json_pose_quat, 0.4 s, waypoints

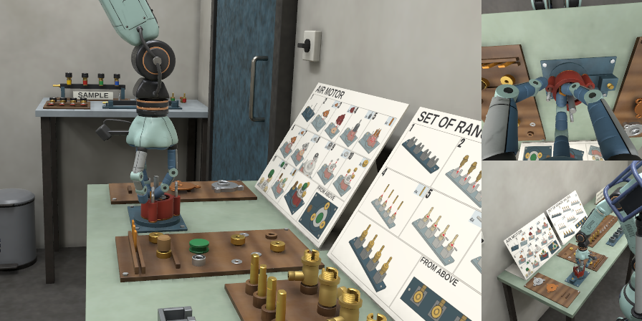R 351 14 61, 0 0 -100, 56 83 0, 17, tips 0 -34 147, 8 3 147, -7 3 146. Base. Camera 225 -1052 364, 27 94 -22, 96 -26 4
{"arm": {"position": [0.351, 0.014, 0.061], "rotation": [0.001, 0.292, 0.956, 0.000], "gripper": 0.017, "thumb": [0.000, -0.034, 0.147], "index": [0.008, 0.003, 0.147], "middle": [-0.007, 0.003, 0.146]}, "base": [0.000, 0.000, 0.000]}

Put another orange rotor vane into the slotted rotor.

{"arm": {"gripper": 0.028, "index": [0.015, 0.007, 0.146], "middle": [-0.014, 0.007, 0.146]}}
